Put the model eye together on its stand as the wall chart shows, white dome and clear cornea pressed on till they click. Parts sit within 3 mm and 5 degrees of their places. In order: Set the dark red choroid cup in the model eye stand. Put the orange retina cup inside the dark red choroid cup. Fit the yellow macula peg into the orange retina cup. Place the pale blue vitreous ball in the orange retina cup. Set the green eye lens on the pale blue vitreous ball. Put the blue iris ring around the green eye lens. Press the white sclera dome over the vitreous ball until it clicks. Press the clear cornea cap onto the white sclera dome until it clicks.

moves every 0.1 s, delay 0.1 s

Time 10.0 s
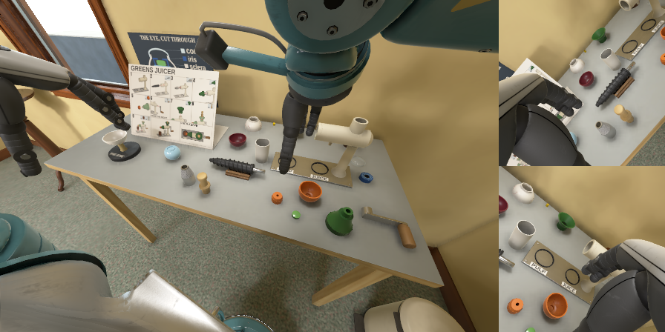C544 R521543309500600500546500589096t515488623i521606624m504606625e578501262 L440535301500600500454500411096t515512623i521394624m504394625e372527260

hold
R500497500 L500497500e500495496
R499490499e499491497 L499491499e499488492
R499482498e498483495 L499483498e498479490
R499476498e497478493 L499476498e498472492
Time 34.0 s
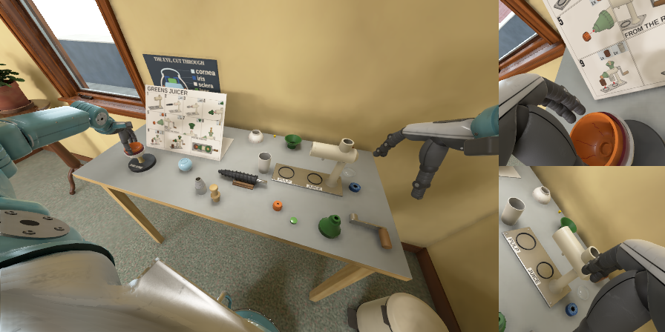C544 R578562313500600500497500600096t515488623i521606624m504606625e623526231 L375609395500600500534500406080t515501625i521406625m504406625e384544301

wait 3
L500498500
L500492500
L500485500
L500482500
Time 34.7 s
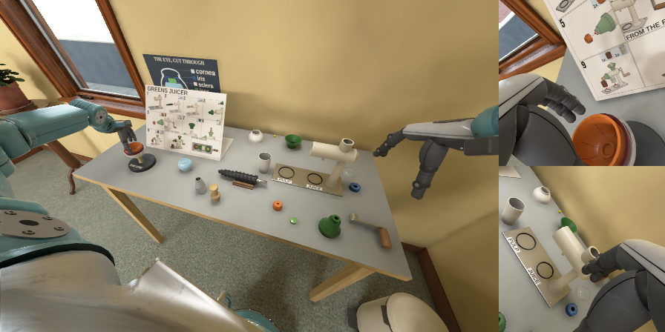C544 R578562313500600500497500600096t515488623i521606624m504606625e623526231 L375606395500600500534500406080t515501625i521406625m504406625e384543301

L500482500
L500488500
hold
L500500500
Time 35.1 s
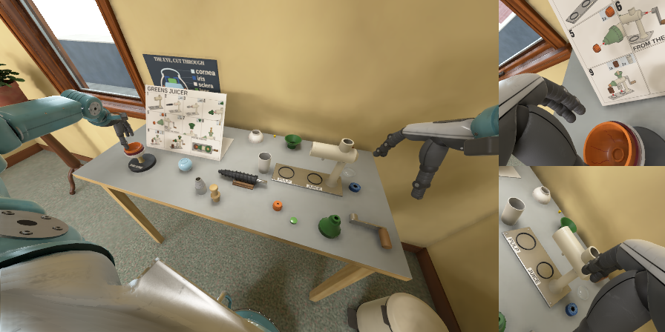C544 R578562313500600500497500600096t515488623i521606624m504606625e623526231 L375600395500600500534500406080t515501625i521406625m504406625e384540300

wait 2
Lt500501500i499498500m500506499
Lt500504500i497494500m501526492
Lt500508499i496491499m501542474
Lt500510498i495491498m502540458
Lm503526459
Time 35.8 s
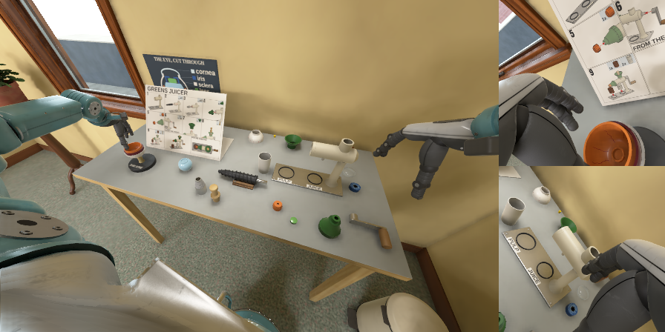C544 R578562313500600500497500600096t515488623i521606624m504606625e623526231 L375601395500600500534500406075t515505624i519400625m503431616e384540300

Lm502510475
Lm500503490
Lm500501496
Lm500500498
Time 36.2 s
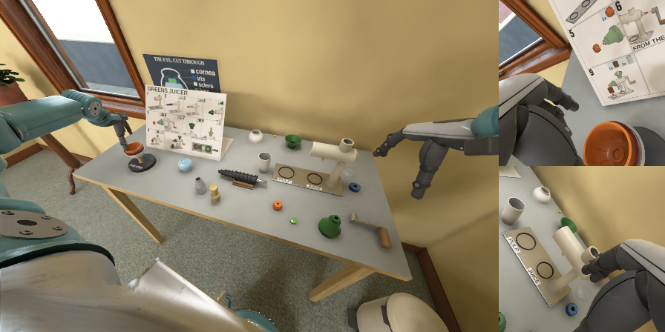C544 R578562313500600500497500600096t515488623i521606624m504606625e623526231 L375601395500600500534500406072t515512623i515395624m506456576e384540300

hold
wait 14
L508497497500503501500t500489502i500511502
L517494494499506503500t500484502i500517502
L530489489499509505500t500483501i500516501
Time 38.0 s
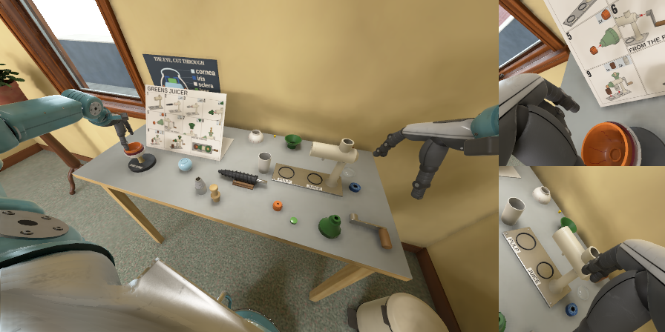C544 R578562312500600500497500600096t515488623i521606624m504606625e623526231 L377600394499600500531500405064t515508624i515400625m506456574e383539299

L543485485498513507500t500488500i500512500
L553482481498516509500t500489500i500511500
L559480478498518509500t500487500i500512500
L561479477499519510500t500487500i500512500
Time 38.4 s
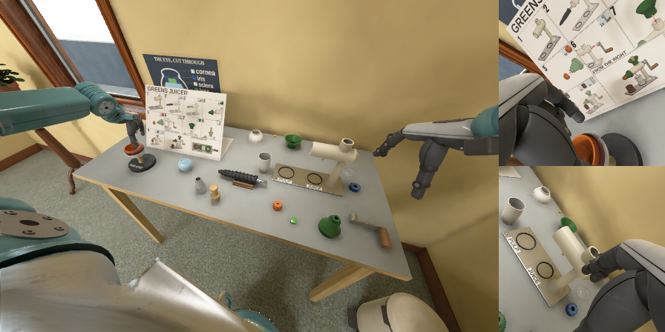C544 R578562313500600500497500600096t515488623i521606624m504606625e623526231 L395593387487599499511501401039t515491624i515418625m506456574e382532296

L561479477500519510500t500489500i500512500
L561479477500519510500t500491500i500505500
L560480477501519510500t500493500i500505500
L555482479501517509500t500497500i500503500
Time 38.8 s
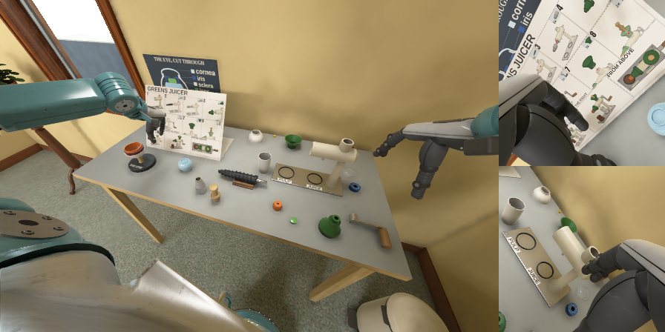C544 R578562313500600500497500600096t515488623i521606624m504606625e623526231 L421584377472596505483500401020t515477625i515429626m506456574e382530295

L548484482501515508500t500500499i500502500
L536488487501511505500t501492498i501510498m500500499
L523492491501507503500t500498500i500501500m500500501
L511496496501504502500t500494499i500506498m500500499
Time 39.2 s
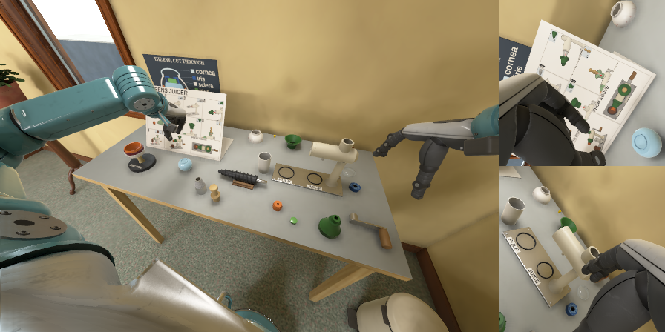C544 R578562312500600500497500600096t515488623i521606624m504606625e623526231 L438578371464592514465500406012t516472623i516435625m506456574e385543302

Lt499502501i499496501m500500501
hold
Lt500503501
Li500499500
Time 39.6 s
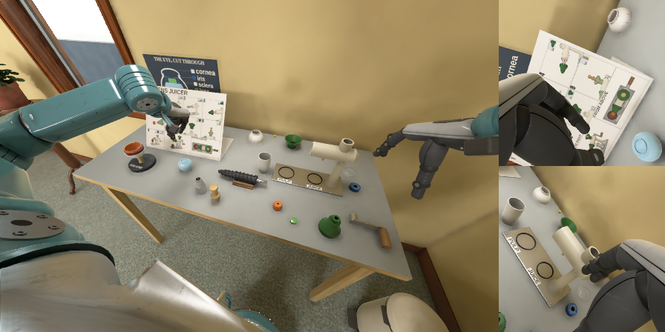C544 R578562313500600500497500600096t515488623i521606624m504606625e623526231 L440577370464592515462500407013t515473624i515433626m506456575e387545304

hold
B502502496
B507508484
B514515468
B521522454
